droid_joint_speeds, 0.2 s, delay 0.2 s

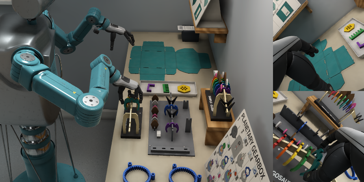R joints 79 42 -80 130 34 -98 89, 476 -153 139, 9 -2 -100, 98 -17 9, 42, tips 15 8 124, 15 86 125, 6 45 63. L joints 24 39 3 137 33 -96 26, 471 307 187, 21 0 -98, -98 0 -21, 96, tips 15 12 123, 21 -106 124, 4 -106 125. Torso joints 278. Base. Camera 360 -1424 1013, 9 84 -54, 99 -11 0

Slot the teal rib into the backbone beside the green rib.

[-0.05, -0.01, -0.04, -0.02, -0.07, 0.03, 0.02, 0.72, 0.000, 0.000, 0.000, 0.000, 0.000, 0.000, 0.000, 0.000, 0.000, 0.00, 0.00, 0.00, 0.00, 0.00, 0.00, 0.00, 0.00, 0.000, 0.000, 0.000, 0.000, 0.000, 0.000, 0.000, 0.000, 0.000, 0.000, 0.000, 0.000, 0.00]
